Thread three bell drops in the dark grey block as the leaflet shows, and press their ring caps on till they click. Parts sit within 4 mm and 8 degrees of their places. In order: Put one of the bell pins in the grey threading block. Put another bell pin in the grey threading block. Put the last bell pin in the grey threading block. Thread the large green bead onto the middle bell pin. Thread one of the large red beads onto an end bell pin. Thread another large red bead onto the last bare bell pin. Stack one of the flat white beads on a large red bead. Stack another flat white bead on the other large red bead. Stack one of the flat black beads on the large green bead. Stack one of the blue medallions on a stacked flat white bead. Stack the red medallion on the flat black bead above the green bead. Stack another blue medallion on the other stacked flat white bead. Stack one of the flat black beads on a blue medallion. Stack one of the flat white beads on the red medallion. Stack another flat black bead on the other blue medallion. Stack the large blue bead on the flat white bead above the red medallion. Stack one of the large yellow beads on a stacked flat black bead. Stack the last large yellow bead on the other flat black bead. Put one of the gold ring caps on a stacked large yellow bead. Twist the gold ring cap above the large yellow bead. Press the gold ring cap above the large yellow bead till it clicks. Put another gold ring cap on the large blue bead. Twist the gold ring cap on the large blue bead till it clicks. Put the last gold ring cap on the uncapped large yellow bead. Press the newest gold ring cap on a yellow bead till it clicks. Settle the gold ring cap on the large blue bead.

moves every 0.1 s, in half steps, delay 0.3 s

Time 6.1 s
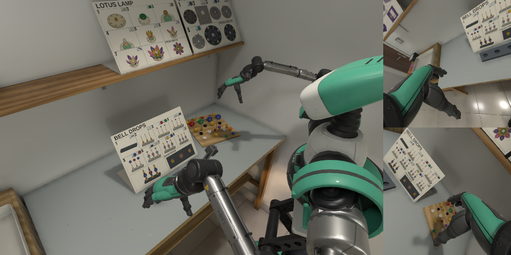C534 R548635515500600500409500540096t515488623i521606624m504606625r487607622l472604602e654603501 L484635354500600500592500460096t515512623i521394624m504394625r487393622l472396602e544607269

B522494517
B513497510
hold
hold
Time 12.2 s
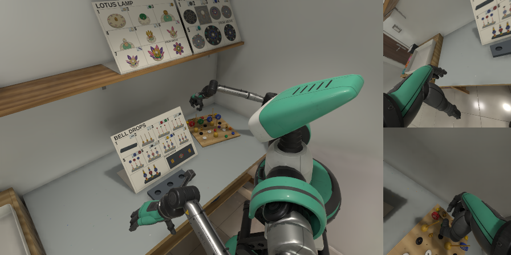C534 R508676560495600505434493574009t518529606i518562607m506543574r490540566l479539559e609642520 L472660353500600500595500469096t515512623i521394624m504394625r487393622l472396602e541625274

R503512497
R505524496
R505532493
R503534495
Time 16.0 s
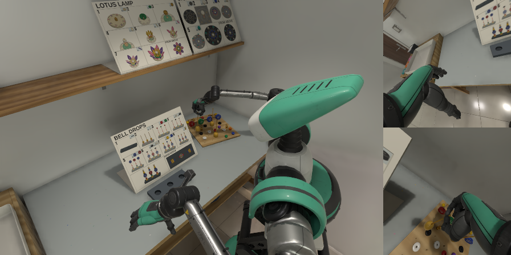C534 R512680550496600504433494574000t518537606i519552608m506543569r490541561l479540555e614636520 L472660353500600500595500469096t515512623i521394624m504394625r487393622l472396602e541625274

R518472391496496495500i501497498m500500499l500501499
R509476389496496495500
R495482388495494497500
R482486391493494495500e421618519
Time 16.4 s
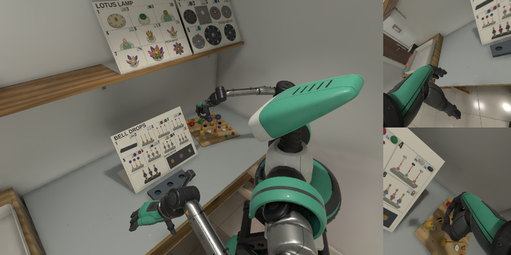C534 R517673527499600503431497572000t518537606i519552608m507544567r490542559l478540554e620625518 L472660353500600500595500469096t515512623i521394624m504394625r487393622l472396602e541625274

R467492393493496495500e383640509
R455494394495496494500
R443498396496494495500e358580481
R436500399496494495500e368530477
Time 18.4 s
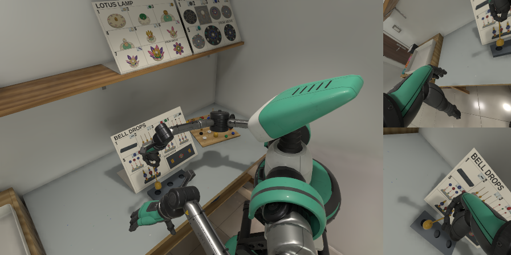C534 R457680435513599491421516559000t517537606i520552608m507544567r490542559l478541554e535646481 L472660353500600500595500469096t515512623i521394624m504394625r487393622l472396602e541625274

Rr500499501l501499501
Rm500500501
hold
hold
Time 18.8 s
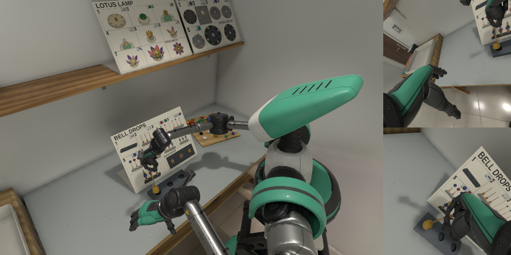C534 R456683434513599491421516559000t518537606i520552608m507544567r490542559l478541554e534648478 L472660353500600500595500469096t515512623i521394624m504394625r487393622l472396602e541625274

hold
R502500499
R502504499504500499500
R502506499506498498500
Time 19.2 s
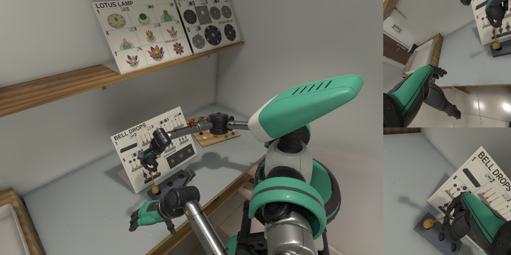C534 R456683434513599491421516559000t518537606i519552608m507544568r490541560l479540554e534648478 L472660353500600500595500469096t515512623i521394624m504394625r487393622l472396602e541625274

R503506497506498498500e497492497
R503506497506498498500
R504508499507498499500
R504508499507500499500
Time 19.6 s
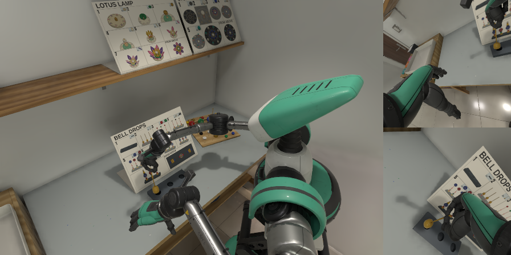C534 R456684433514599493420515559000t518537606i519552608m507544568r490541560l479540554e533648477 L472660353500600500595500469096t515512623i521394624m504394625r487393622l472396602e541625274

R504506499506500498500
R502506499504498499500
R500506500505498503500
R502504499505500506500
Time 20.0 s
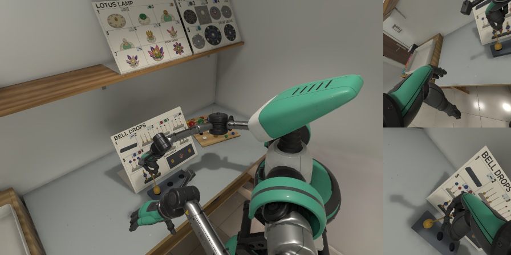C534 R457686433515599498420513559000t518537606i519552608m507544568r490541560l479540554e533647477 L472660353500600500595500469096t515512623i521394624m504394625r487393622l472396602e541625274

R505502496507502508500
R509502495507500508500
R512502492508500509500
R512502492506500510500
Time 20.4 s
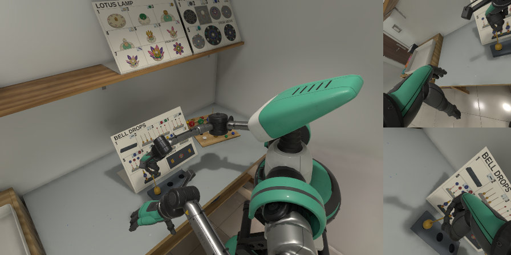C534 R457687433513599502420509559000t518537606i519552608m507544568r490541560l479540554e533647476 L472660353500600500595500469096t515512623i521394624m504394625r487393622l472396602e541625274

R511504491505500509500
R511504491507500508500
R511504491507502508500
R512504492507502508500
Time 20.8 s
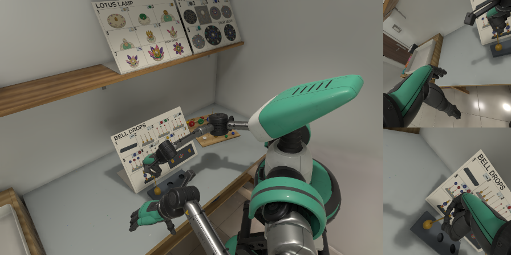C534 R459688432506600507419501559000t518537606i519552608m507544568r490541560l479540554e533648477 L472660353500600500595500469096t515512623i521394624m504394625r487393622l472396602e541625274

R510504494505500506500
R509506495504500505500
R505506496504500505500
hold
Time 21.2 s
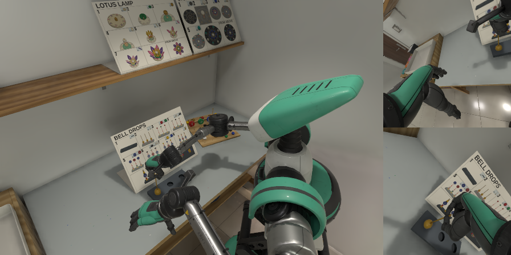C534 R461689430500599512420493560000t518537606i519552608m507544568r490541560l479540554e534649477 L472660353500600500595500469096t515512623i521394624m504394625r487393622l472396602e541625274

R502500499
hold
hold
Rt500501500
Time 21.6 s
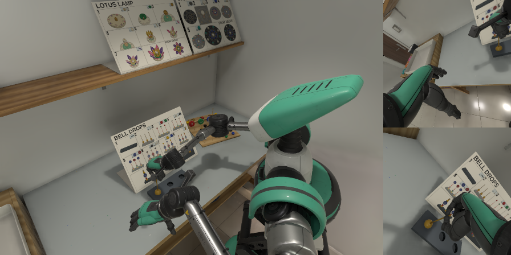C534 R461690430498599514420490559000t518537606i519552608m507544568r490541560l479540554e534650477 L472660353500600500595500469096t515512623i521394624m504394625r487393622l472396602e541625274

Rt500501500i500499500
Rt500499500i500501500
Rt500498500i500502500
Rt500497500i500503500
Rt500493500i499509500m500500502r500500502l500500502
Rt499492500i498511500m500500504r500499504
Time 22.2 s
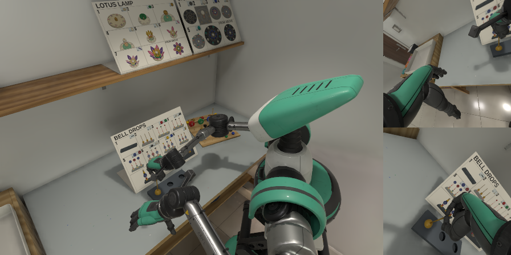C534 R462690430498599514420490559000t518537606i519552608m507544568r490541560l479540554e534650477 L472660353500600500595500469096t515512623i521394624m504394625r487393622l472396602e541625274

Rt499495500m500500505r500499505
Rt500499500m500500504r500499503l500500502
Rt500501500r500500502
R500492500l500500502
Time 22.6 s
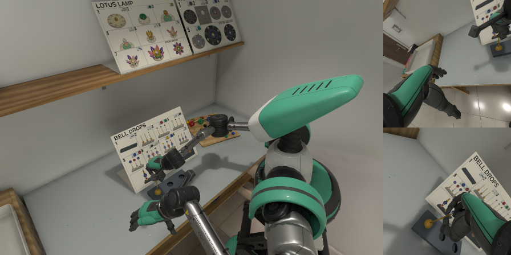C534 R462690430498599514420490559006t518530606i518560608m507544570r490541562l478540556e534650477 L472660353500600500595500469096t515512623i521394624m504394625r487393622l472396602e541625274

R500474500m500500501r500500501
R507460508l501500501
R518458524498502501500e510480526
R534464548e522484550
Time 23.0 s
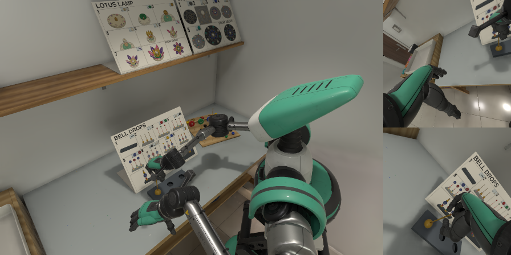C534 R462689430498599514420490559010t518529606i517565608m507544573r490540565l478540558e534650477 L472660353500600500595500469096t515512623i521394624m504394625r487393622l472396602e541625274

R551476573498504501500l500499501e541494571
R562490589497504500500e558504585
R567494595497506500500e570504585
R567498595e577502582
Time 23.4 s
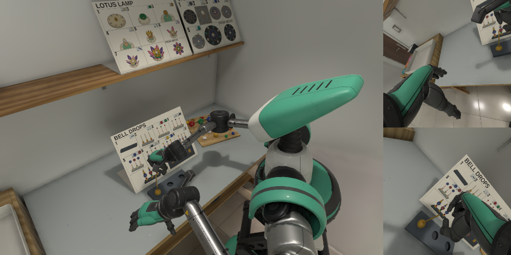C534 R465681435497599513421490560009t518530606i517565608m507544574r490540566l479540559e536646483 L472660353500600500595500469096t515512623i521394624m504394625r487393622l472396602e541625274

R567498595499504498500e586500576
R567498595497506500500e593498570
R567496595e599490565
R567498595499504498500
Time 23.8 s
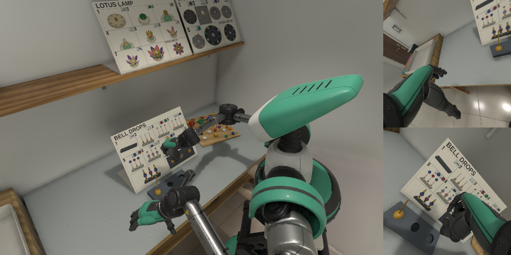C534 R478680454497599512423490563009t518530606i517565608m507544574r490540566l478539560e550647501 L472660353500600500595500469096t515512623i521394624m504394625r487393622l472396602e541625274

R567498595499506498500
R567496595498506501500
R566498594498504501500
R566496594499504498500
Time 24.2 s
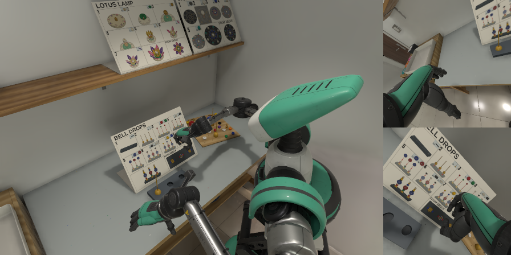C534 R492679474497599510425491565009t518530606i517565608m507544574r490540566l478539560e571646515 L472660353500600500595500469096t515512623i521394624m504394625r487393622l472396602e541625274

R567496595499506498500
R567496595498506501500
R567498595498504501500
R566496594497504500500
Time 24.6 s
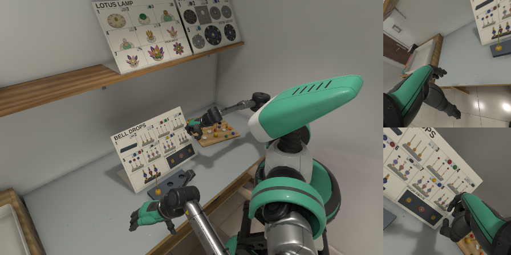C534 R506679494497600509427492568009t518530606i517565608m507544574r490540566l478539560e596641521 L472660353500600500595500469096t515512623i521394624m504394625r487393622l472396602e541625274

R566496594497504500500
R566498594498506501500e589468462
R567498595498506501500e576476460
R566496591498504501500e566480460
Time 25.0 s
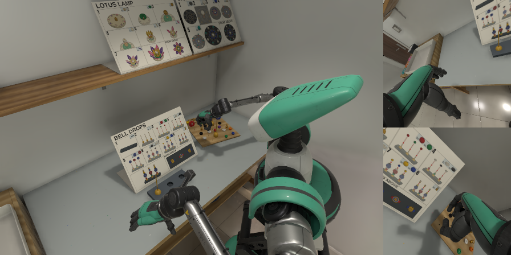C534 R519678514496600507430492571009t518530606i517565608m507544574r490540566l478539560e621632518 L472660353500600500595500469096t515512623i521394624m504394625r487393622l472396602e541625274

R562500586498504501500
R552496574498504501500
R538498552
R522498531500502500500
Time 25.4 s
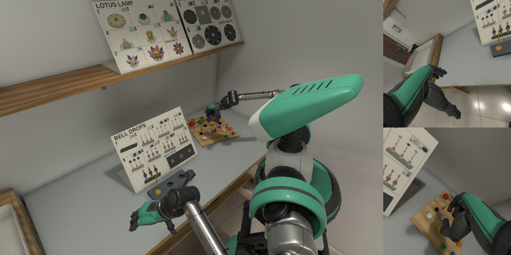C534 R533678533496600506432493573009t518530606i517565608m507544574r490540566l478539560e638626510 L472660353500600500595500469096t515512623i521394624m504394625r487393622l472396602e541625274

R509500513
hold
hold
hold
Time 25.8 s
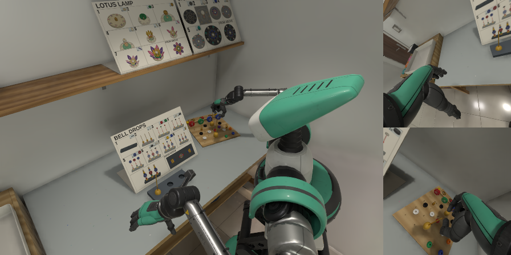C534 R541678545495600505434493574009t518530606i517565608m507544574r490540566l478539560e644624506 L472660353500600500595500469096t515512623i521394624m504394625r487393622l472396602e541625274

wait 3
R498512501
R498524501
R497530503
R497530503
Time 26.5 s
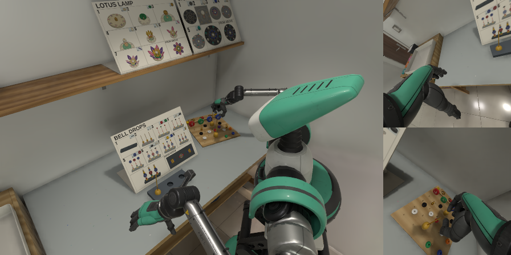C534 R541678545495600505434493575009t518530606i517565608m507544574r490540566l478539560e644624506 L472660353500600500595500469096t515512623i521394624m504394625r487393622l472396602e541625274

R497530500
R500532500
R500528500
R500522500
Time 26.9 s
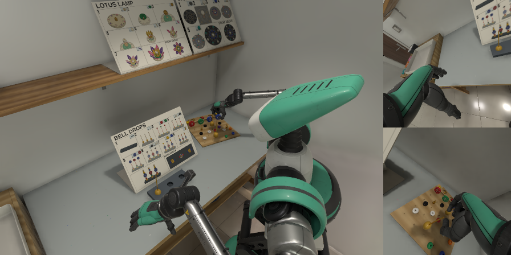C534 R541683546495600505434493575009t518530606i517565608m507544574r490540566l478539560e643624507 L472660353500600500595500469096t515512623i521394624m504394625r487393622l472396602e541625274

R500512500
hold
hold
R502500499
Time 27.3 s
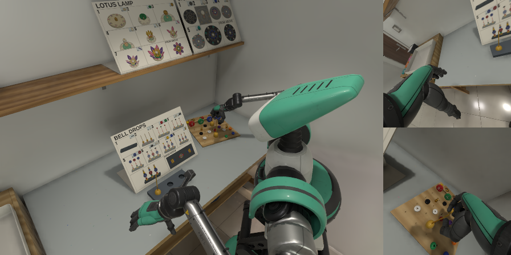C534 R541689546495600505434493575009t518530606i517565608m507544574r490540566l478539560e641624507 L472660353500600500595500469096t515512623i521394624m504394625r487393622l472396602e541625274

Rt500503500i501497500
Rt500505500i501495500
Ri501495500
Ri500495500
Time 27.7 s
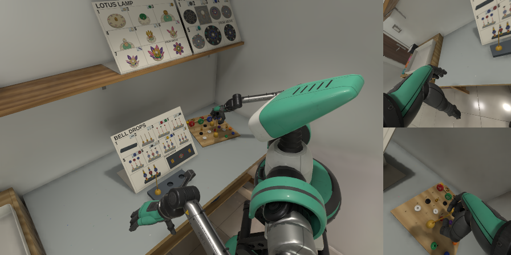C534 R541690546495600505434493575009t518530606i517565608m507544574r490540566l478539560e641624507 L472660353500600500595500469096t515512623i521394624m504394625r487393622l472396602e541625274

Ri500495500
Rt500501500i500495500
Rt500502500i501494499
Rt500503500i501495499
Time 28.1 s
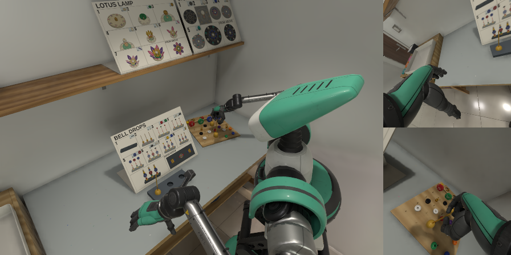C534 R541690546495600505434493575001t518534606i518558608m507544574r490540566l478539560e641624507 L472660353500600500595500469096t515512623i521394624m504394625r487393622l472396602e541625274

Rt500503500
Rt500499500i500499500
Rt500501498i500498498m500500499r500500499l501501499
Rm500500497r500500497l501500497
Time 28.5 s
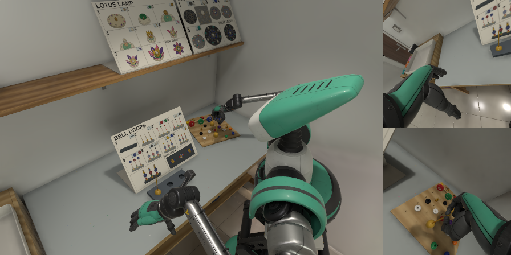C534 R541690546495600505434493575000t518536607i519553608m507544574r490540566l478539560e641624507 L472660353500600500595500469096t515512623i521394624m504394625r487393622l472396602e541625274

Rt501504498i501497498
Rm500500497r500500497l500500497
Rm500500497r500500497l500500498
Rm500500497l500501498
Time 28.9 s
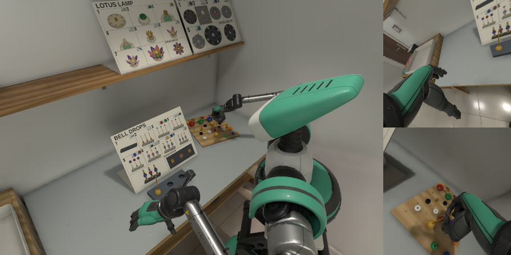C534 R541690546495600505434493575000t517536606i519552607m507544572r490540564l479539558e641624507 L472660353500600500595500469096t515512623i521394624m504394625r487393622l472396602e541625274

Rt500502499i500497499m500500497r500501498
R500496500m500500497l500501498
R499482498
R496468493r500501499
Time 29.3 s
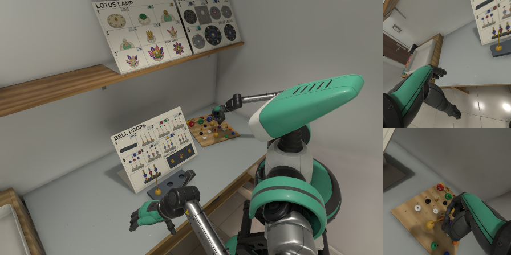C534 R541690546495600505434493575000t518537606i520552607m507544569r490540561l479540555e641624507 L472660353500600500595500469096t515512623i521394624m504394625r487393622l472396602e541625274

R483464472499498498500
R468468445497496497500
R454478423496496495500e467518523
R446488411496496495500e457524530
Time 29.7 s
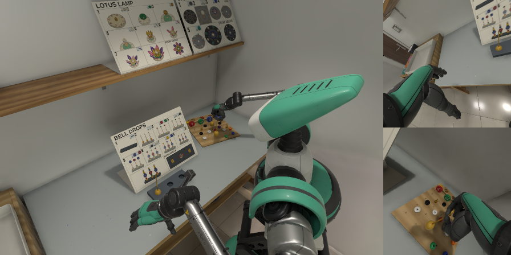C534 R540686545495600505434493575000t518537606i519552607m507544566r490541560l478540554e642624507 L472660353500600500595500469096t515512623i521394624m504394625r487393622l472396602e541625274

R444494406496494495500
R445496404496494495500
R444496406496494495500
R442496407496494495500
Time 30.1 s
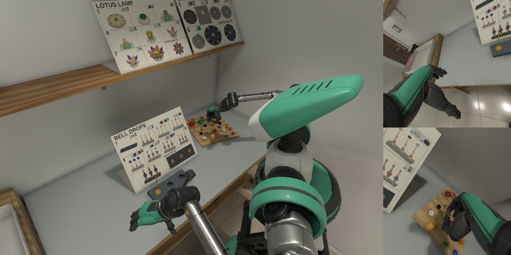C534 R531682528498600503431497573000t518537606i519551607m507544566r490541559l478540553e636627511 L472660353500600500595500469096t515512623i521394624m504394625r487393622l472396602e541625274

R441496405496494495500
R439496407495494494500
R436496409495494494500e386532515
R435496411496494495500
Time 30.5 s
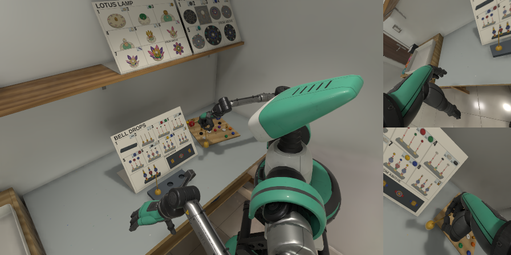C534 R519681508501600500428501570000t518537606i519551607m507544566r490541559l478540553e621632518 L472660353500600500595500469096t515512623i521394624m504394625r487393622l472396602e541625274

R433494412497494497500
R433498412495496497500
R430496415495496497500
R429496416496494495500
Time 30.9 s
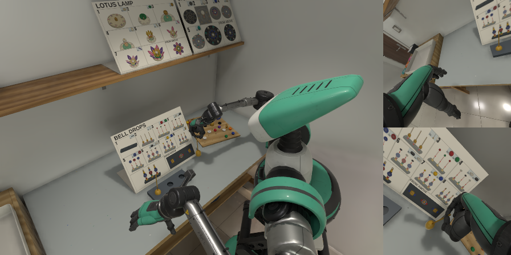C534 R506680489505600498426505567000t518537606i519551607m507544566r490541559l478540553e597639521 L472660353500600500595500469096t515512623i521394624m504394625r487393622l472396602e541625274

R427496417496494495500e396508458
R427496417495494497500e404502451
R427496417496494498500e409500444
R430500420496494498500e416500441
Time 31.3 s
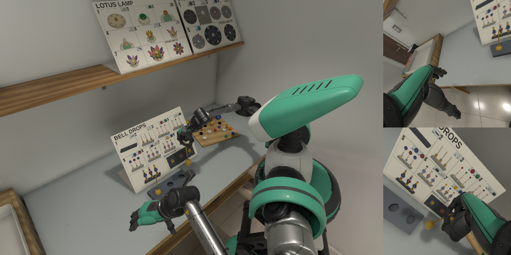C534 R492680471509599495423510564000t518537606i519551607m507544566r490541559l478540553e572645516 L472660353500600500595500469096t515512623i521394624m504394625r487393622l472396602e541625274

R434508428496496498500
R444518440496496498500
R466526461
R484526482
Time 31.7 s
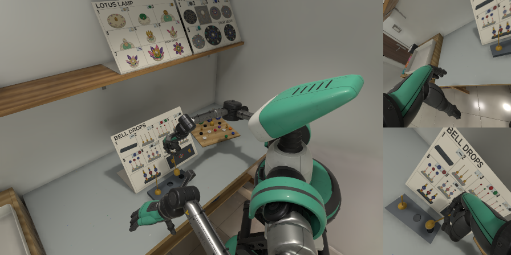C534 R477679453512599492421514560000t518537606i519551607m507544566r490541559l478540553e553645504 L472660353500600500595500469096t515512623i521394624m504394625r487393622l472396602e541625274

R495516497
R500506500
hold
hold
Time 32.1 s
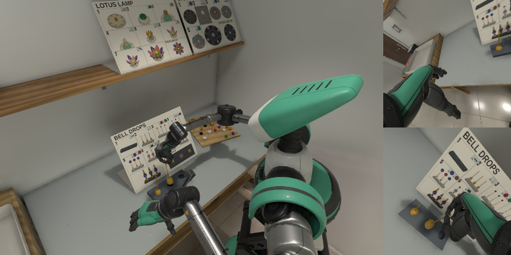C534 R471684446513599491421516559000t518537606i519551607m507544566r490541559l478540553e545647496 L472660353500600500595500469096t515512623i521394624m504394625r487393622l472396602e541625274

hold
hold
hold
R500502500
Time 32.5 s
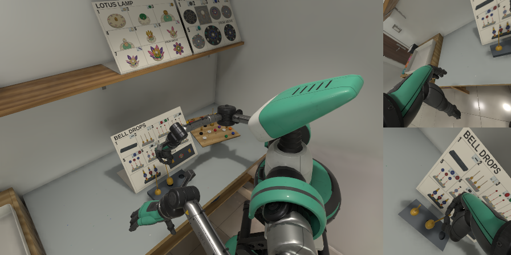C534 R471685446512599491421515559000t518537606i519551607m507544566r490541559l478540553e545647496 L472660353500600500595500469096t515512623i521394624m504394625r487393622l472396602e541625274

R498506501503500500500
R498510501504498499500
R500510500506498500500
R500508500505500503500
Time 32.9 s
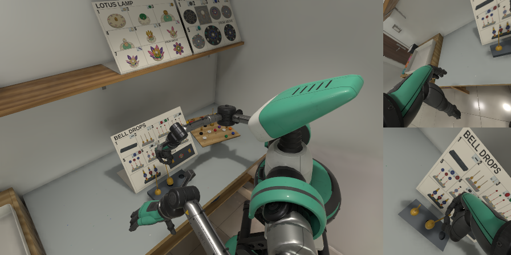C534 R471685446512599491421515559000t518537606i519551607m507544566r490541559l478540553e545647496 L472660353500600500595500469096t515512623i521394624m504394625r487393622l472396602e541625274

R502506499505500506500
R503504497504500507500
R507502496505500509500
R509500495507500508500
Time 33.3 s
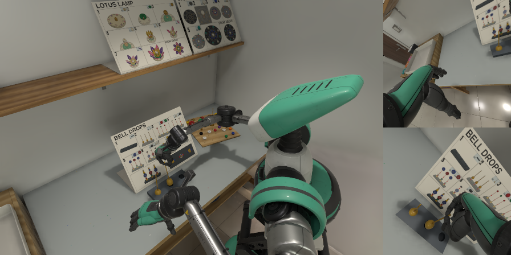C534 R470687446511599495420512559000t518537606i519551607m507544566r490541559l478540553e545648495 L472660353500600500595500469096t515512623i521394624m504394625r487393622l472396602e541625274

R509500492507500508500
R511500491508500509500
R512504492505500509500
R512504492505500509500
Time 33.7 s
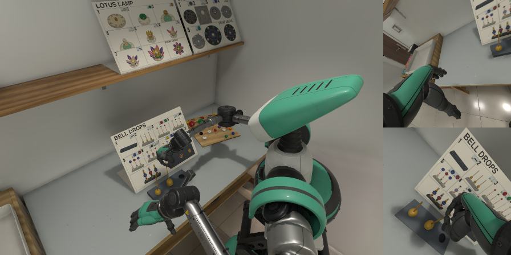C534 R472688446505600499419505559000t518537606i519551607m507544566r490541559l478540553e545648496 L472660353500600500595500469096t515512623i521394624m504394625r487393622l472396602e541625274

R510504494507500508500
R511504491507500508500
R509506492505500506500
R497496503500500500500
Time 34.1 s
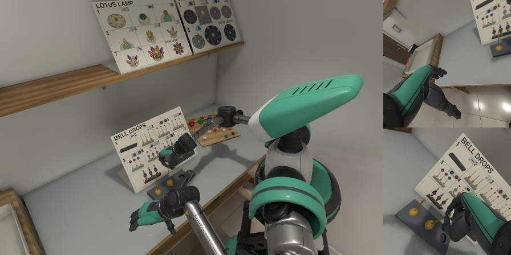C534 R474688444499600503419497559000t518537606i519551607m507544566r490541559l478540553e546649496 L472660353500600500595500469096t515512623i521394624m504394625r487393622l472396602e541625274

hold
hold
hold
hold
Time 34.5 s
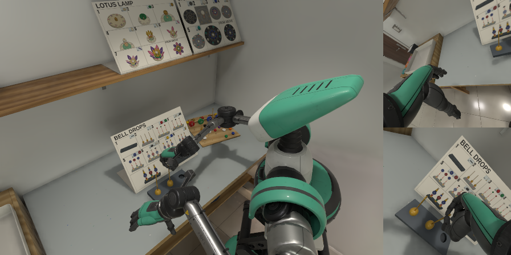C534 R474689444496600505420494559000t518537606i519551607m507544566r490541559l478540553e546649496 L472660353500600500595500469096t515512623i521394624m504394625r487393622l472396602e541625274

hold
R497494503497500497500
R494488505492500491500
R488482508487502485500
R485480510481502482500t501502500r500501499
R487484509484500485500
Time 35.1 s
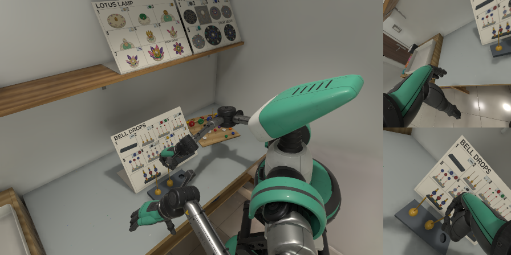C534 R474688444498600505419495559000t518537606i519551607m507544566r490541559l478540553e546649496 L472660353500600500595500469096t515512623i521394624m504394625r487393622l472396602e541625274

R491490508489500491500
R495494504496500495500
R498496501499500498500
hold
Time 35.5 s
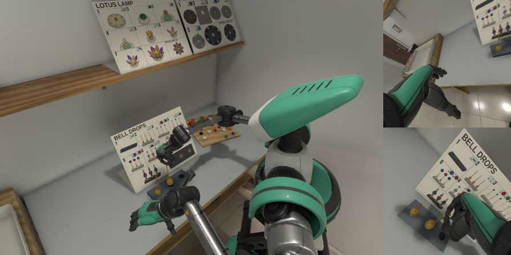C534 R471685445509599494420511559000t518536606i519551607m507544566r490542559l478540553e545648496 L472660353500600500595500469096t515512623i521394624m504394625r487393622l472396602e541625274

hold
hold
R501504502
R501508502500500497500
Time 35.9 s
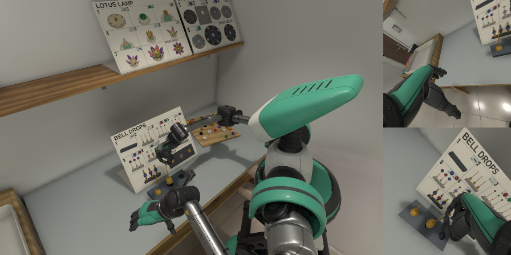C534 R471684446511599492421514559000t518536606i519551608m507544566r490542559l478540553e545648495 L472660353500600500595500469096t515512623i521394624m504394625r487393622l472396602e541625274

R498510501499500496500
R498510501
R498512501
R501510502503500500500
